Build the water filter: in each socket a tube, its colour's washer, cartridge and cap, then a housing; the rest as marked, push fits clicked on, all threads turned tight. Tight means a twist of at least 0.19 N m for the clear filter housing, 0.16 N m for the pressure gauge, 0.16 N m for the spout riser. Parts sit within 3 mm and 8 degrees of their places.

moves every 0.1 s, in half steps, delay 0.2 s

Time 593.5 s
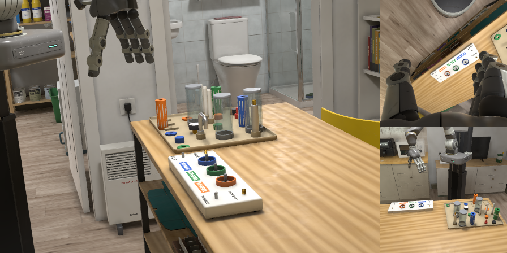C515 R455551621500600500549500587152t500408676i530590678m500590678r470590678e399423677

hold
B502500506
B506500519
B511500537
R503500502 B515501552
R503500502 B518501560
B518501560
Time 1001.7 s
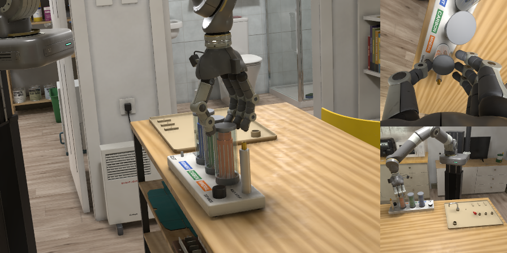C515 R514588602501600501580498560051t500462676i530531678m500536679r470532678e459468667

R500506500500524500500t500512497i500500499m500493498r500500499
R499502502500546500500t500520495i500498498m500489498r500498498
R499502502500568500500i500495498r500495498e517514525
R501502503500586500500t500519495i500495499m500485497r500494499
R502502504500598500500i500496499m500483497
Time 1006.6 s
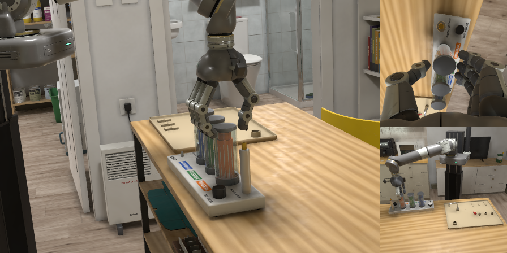C515 R515589603499600499406498467064t500455676i530542678m500542678r470541678e474499691

R500456500
R498454499
R498466499
hold
hold
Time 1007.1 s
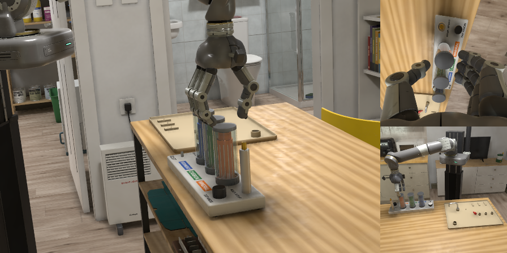C515 R515580603499600499406498467064t500455676i530542678m500542678r470542678e473493691

hold
R500500500
Ri500501500r500502501
Rt500492503i500515502m500508502r500512502
Rt500475505i500537502m500524504r500538502
Rt500461502i500558493m500539501r500563490
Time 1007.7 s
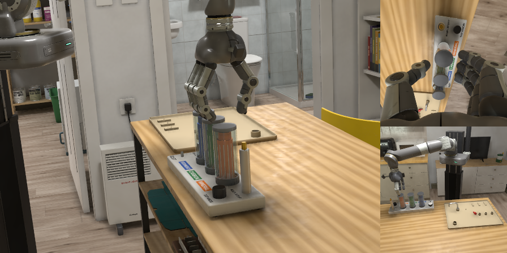C515 R515579603499600499406498467067t500454676i530545679m500544679r470545679e473493691

Rt500464499i500557484m500538498r500562481
Rt500477497i500538483m500525496r500538482
Rt500485496i500521487r500517489
Rt500493497i500514489r500510492
Rt500495498i500510492
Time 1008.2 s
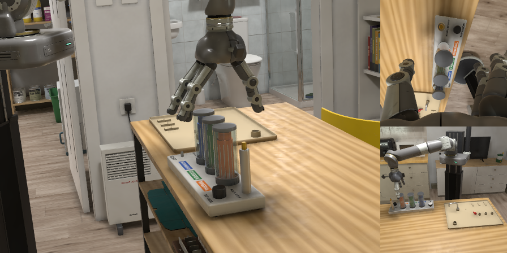C515 R515579603499600499406498467152t500412678i530615665m500589679r470616663e473493691

R501500503t500503499m500495500r500506496
R498500513500498500500t500511500m500488500
R499500528498494499500t500511500
R499500545498492499500t500510499m500490499
R497502560497490501500t500507499m500490499
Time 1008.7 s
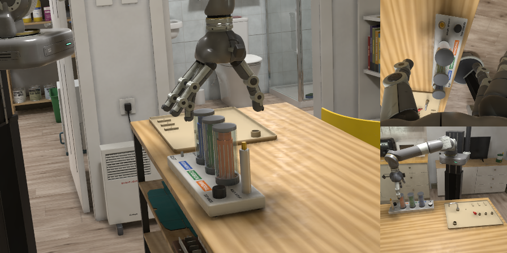C515 R515579606499600499406499465138t500418677i530625657m500579679r470625657e473492695

R497502574496486499500t500507499m500489499e492490581
R497500584494484498500t500506500m500488500e488492591
R497502589494480498500t500507500m500487500
R494502589493478500500t500507500m500487500
R494502589493478500500t500508500m500488500
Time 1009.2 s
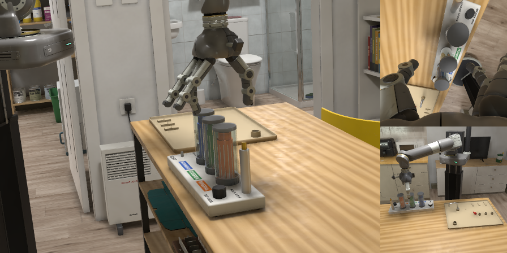C515 R514579626501600494412498452111t500428676i530625657m500562678r470625657e470488717

R496502590494476498500t500509500m500488500
R496502590495474497500t500509500m500488500e462494587
R494504589493472496500t500510500m500488500e456492586
R496504590492472497500t500510500m500488500e452490581
R496502590493472496500t500510500m500488500e448490576
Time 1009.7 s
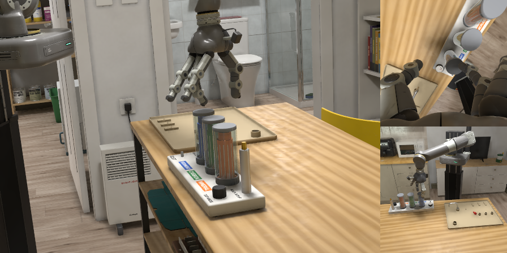C515 R513580651507599488426497432081t500439676i530625657m500544678r470625657e460485742

R497502589494470494500t500509500m500488500
R494502589494470494500t500511500m500490500
R494502589493470493500t500512500m500495500
R494504589493470493500t500512500m500497500
R495504588494468494500t500512499m500498500e434492557
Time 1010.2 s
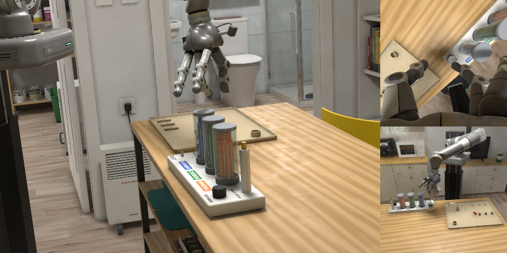C515 R512581676517597484448495414051t500454676i530625657m500528678r470625657e443481761

R493502587496468492500t500513499e435496551
R493502587497468491500t500505499i500499501m500493498r500499501
R494502589497468491500t500517495i500494505m500473490r500495504
R495504588497468491500t500504500i500500501m500501500r500500499
R495504588497470491500t500502501m500509503r500501499
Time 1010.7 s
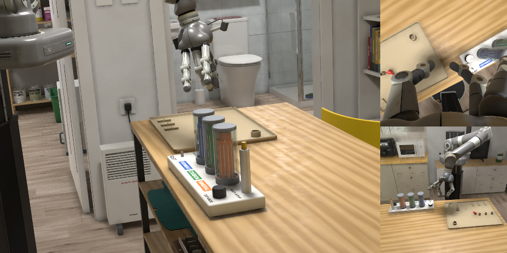C515 R510581701529595486477493403025t500469675i530623658m500517675r470623658e425479775

R495502588498470492500i500503497e438496529
R493502587499470490500t500499501e441500524
R495504588499470490500e445500521
R495506588499470490500e450502518
R495512585501472491500e456508516
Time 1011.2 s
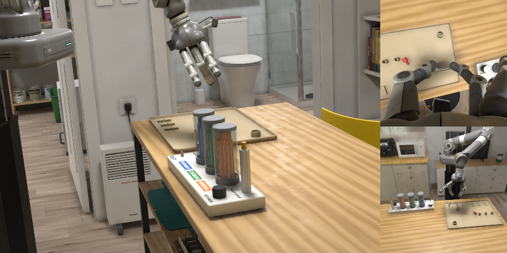C515 R509582726541591494505492400031t500471676i530624657m500526678r470624657e408478782

R495518585501474491500e461516515
R496524583503474492500e465522517
R496534579503474492500
R496546572503476492500
R498556565503478492500
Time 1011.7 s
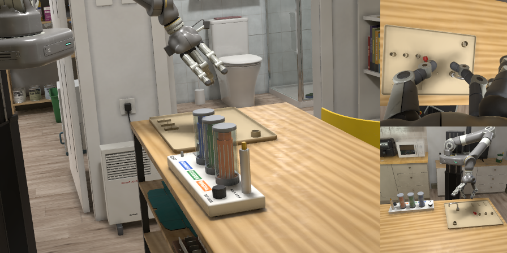C515 R508588749547588506530491405031t500471676i530624657m500526678r470624657e397484787

R498568551502480494500
R496574538503482495500
R499570523503486495500e500578512
R499560509502490497500
R498544503502492497500
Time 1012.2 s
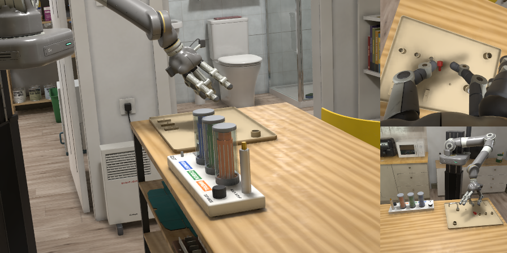C515 R508606763550585516546490412031t500471676i530624657m500526678r470624657e395501791

R500530500
R501514498501498498500
R500502500
hold
hold
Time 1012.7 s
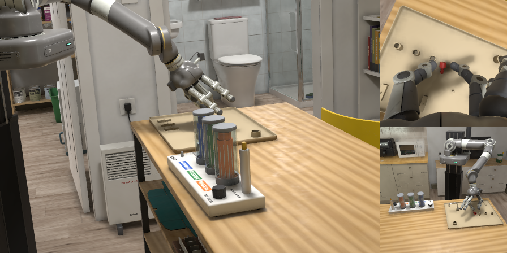C515 R508613763551584519550490414031t500471676i530624657m500526678r470624657e396509792

R501518496504502493500
R500534493509502487500t500503500i500499502m500495499r500499501
R498540492509502487500t500502500i500501500m500498500r500501500
R499540494505502492500i500499501m500496499r500499500
R499532497t500499500i500499500m500501500r500500499
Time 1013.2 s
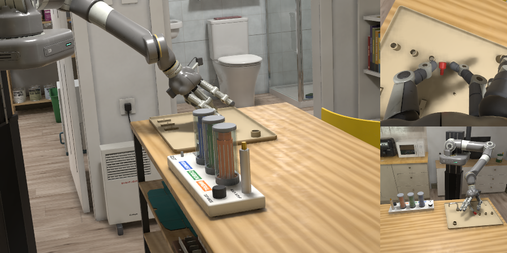C515 R508619762557579523548491413027t500473676i530625657m500523678r470625657e393519792

R500522500t500501500i500500499r500501499
R500516500i500503497r500505496
R500514500i500503497
Rt500500501r500502498
R501510498t500502501i500505496m500497501
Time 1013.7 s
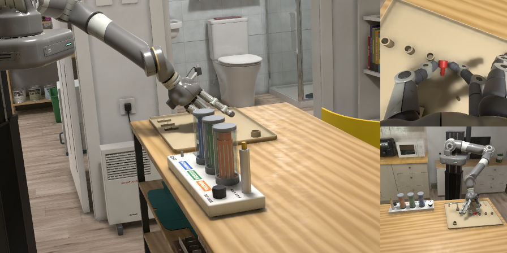C515 R508625762558578523547491412026t500474675i530620661m500524678r470624657e393524791

Rt500503501m500496501
Rt500503501m500496500
Rt500504501m500494500
Rm500494500
Rt500505500m500495500
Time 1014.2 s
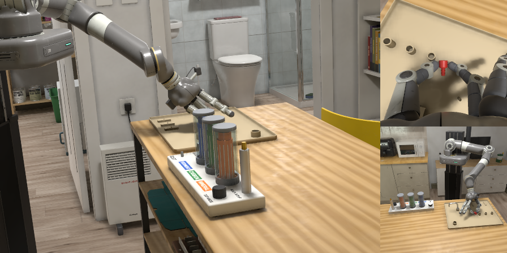C515 R507625763558578524548492412020t500477676i530623659m500520678r470624657e393524791

Rt500502499m500497498
Rt500505498i500499500m500493497r500497503
Rt500508497i500495504m500489495r500493506
Ri500492507r500493506
Ri500493505r500492506
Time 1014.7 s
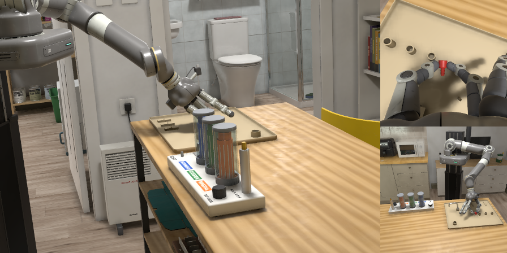C515 R507625763558578525548492412016t500477676i530619662m500516678r470622660e393524791

Ri500495504m500491497r500492506
Ri500495503r500492506
Ri500494504r500492505
Rr500492505
Ri500494503r500494504
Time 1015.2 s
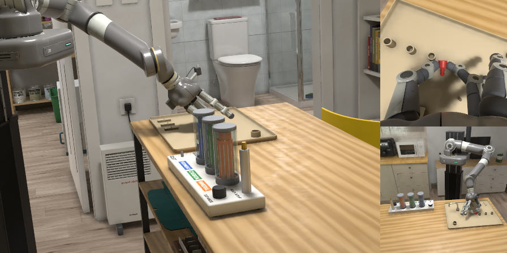C515 R507625763558578525548492412016t500477676i530609670m500516677r470610669e393524791

R503504495i500496502r500493504
R503500495i500496502r500496502
R503494495i500495502
R499490497498500499500t500509498r500497501
R500486500t500506498i500496502m500494498r500497501
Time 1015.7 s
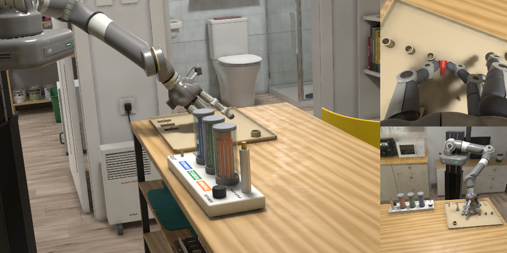C515 R508624762558578523547491412015t500478676i530601674m500516678r470601674e393524791

R500488500t500503499i500499500m500497499r500498500
R500492500i500504498r500503498
Ri500506497r500506497
Ri500507496r500507497
hold
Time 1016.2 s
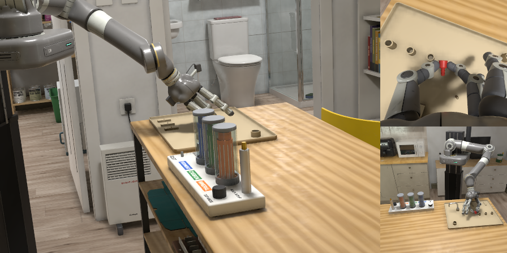C515 R508622762558578523547491412016t500478676i530601673m500518678r470601673e393522792

hold
Ri500502499r500501499e510486499
Re525464498
Re531454496
Re534454496
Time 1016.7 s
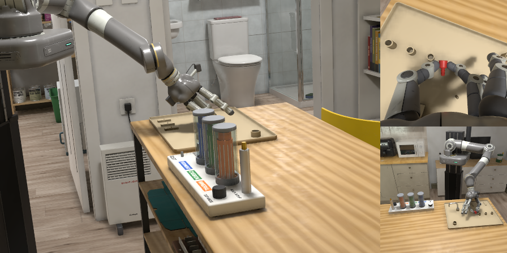C515 R508622762558578523547491412016t500478676i530606670m500518678r470606671e395518792

R500500500e533454493
Re532454492
R500496500496494507500e537450488
R501488498490488515500
R503484499483480522500t500504499m500495499
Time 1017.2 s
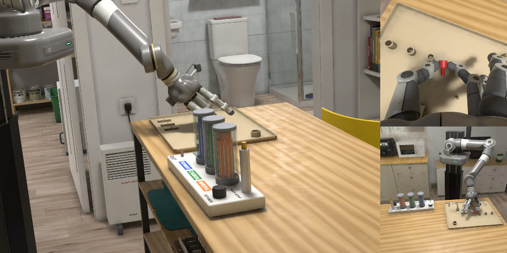C515 R508622762557579523549490413017t500478676i530606670m500518678r470606670e404506790

R503486499478476526500i500498501m500494498r500498501
R504488498477474528500t500505498i500496502m500492497r500496502
R504490498475472527500t500506498i500493504m500491497r500493504
R504492498472472525500t500507497i500493504m500490496r500493504e529476481
R504494498470474524500i500493503m500489496r500493503e513500494
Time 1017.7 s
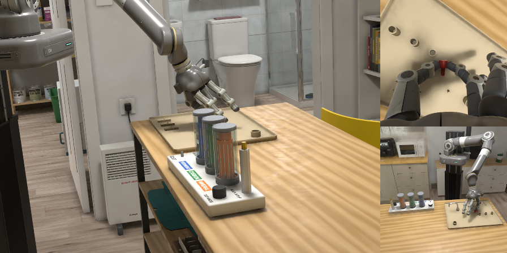C515 R508619762533593516569488429016t500478676i530603672m500517678r470603672e418489782

R503494499469474522500i500495502r500495502
R502496497468474520500
R501498496467472517500t500507498
R499500497466472516500t500505499i500499501m500493498r500499501
R499502497464474515500t500505498m500492497
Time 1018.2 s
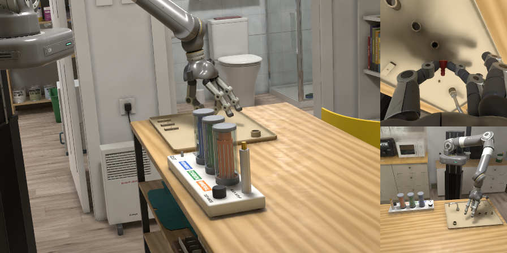C515 R508617761513599493587486453015t500479675i530596675m500517678r470596675e419493782

R498502499465474513500t500505498m500493497r500501500
R499502497465474510500t500506498m500491497r500499500e481554514
R498504499464474507500t500503499i500503499m500495498r500502499
R498506499465472506500i500506497r500506497
R498508499463472505500t500504499m500494498
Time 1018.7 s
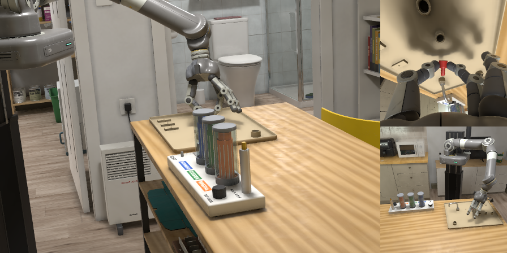C515 R508618759507593463597485482016t500478675i530596676m500517678r470595676e415507786

R497508501463474502500t500503499i500506497m500496499r500506497
R497510501464474500500i500505497m500495499r500505497
R497510501465474499500
R497510501463472497500i500503498
R497514501467474495500m500495498r500502499
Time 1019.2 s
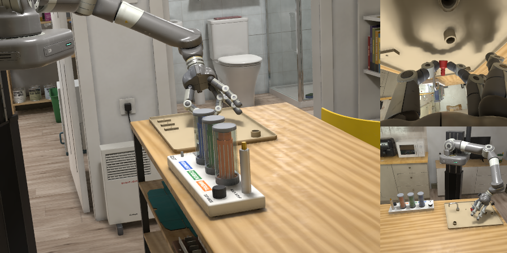C515 R508620759519575437598485512016t500478676i530604672m500518678r470604671e407523788

R497516501471478493500t500504499m500494498r500501500
R498516499480486494500t500503499i500499500m500495498
R498516499491494499500i500501500
R500514500
R499512497r500501499
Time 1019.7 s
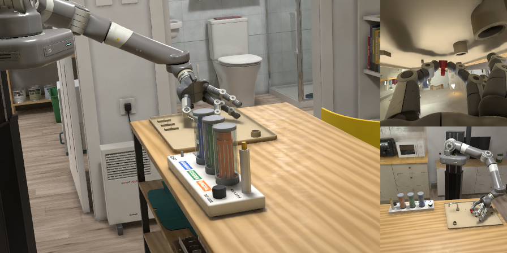C515 R507623759533559426594487532016t500478676i530605671m500517678r470606671e400536788

R498508499
R500504500
hold
Rt500504499
Rt500505499i500499500m500493498r500498501
R500502500t500506498i500497502m500492497r500495503
R500504500i500495502m500491497r500493504
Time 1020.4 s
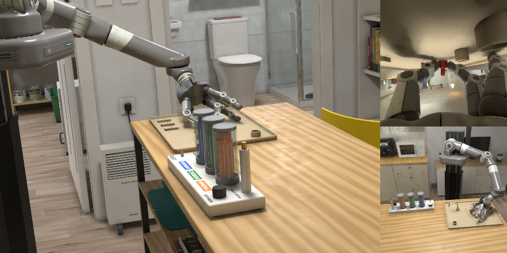C515 R507625759533559426594487532016t500478676i530607671m500517678r470607670e401537787

Rt500503499i500498501m500496499r500498501
Rt500499500i500501499m500501500r500504498
Rt500498500i500501500m500502500r500505497
Rt500497500i500501500m500503500
Rt500495500i500501500m500504500
